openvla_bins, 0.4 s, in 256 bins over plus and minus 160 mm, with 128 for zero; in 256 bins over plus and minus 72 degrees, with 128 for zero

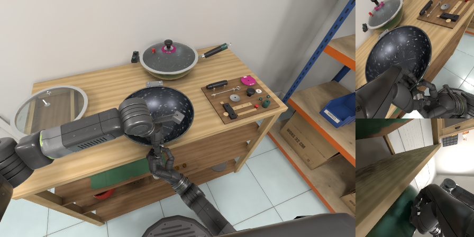R -73 102 646, -12 -99 0, -99 12 -8, 0, tips 17 37 106, 19 55 109, 7 44 76, -10 41 68, -21 40 61. L -64 102 614, 12 84 53, 0 53 -85, 49, tips 15 -17 124, 21 -78 125, 4 -83 125, -12 -75 121, -28 -90 109. Base. Head -10 52. Camera 630, 0 -61 -79

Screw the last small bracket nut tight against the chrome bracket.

128 128 128 128 128 128 9 126 124 129 130 133 129 128 128 128 128 128 128 128 128 128 128 128 128 128 128 128 90 128 128 128 128 128 128 128 128 128 128 128 128 128 128 128 128 128 128 128 128
